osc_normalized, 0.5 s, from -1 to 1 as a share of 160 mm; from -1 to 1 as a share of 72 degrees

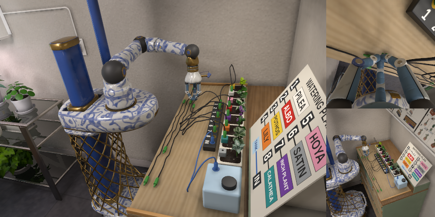R 387 216 53, 2 -15 -99, 0 -99 15, 0, tips 0 -9 147, 6 3 147, -6 3 147. Base. Camera 622 -910 661, -31 81 -50, 95 29 -11

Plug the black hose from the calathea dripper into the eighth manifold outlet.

[0.021, -0.099, -0.038, 0.000, 0.000, 0.000, 1.00, 0.000, 0.000, 0.000, 0.000, 0.000, 0.000, 0.000, 0.000, 0.000, 0.000, 0.000, 0.000]
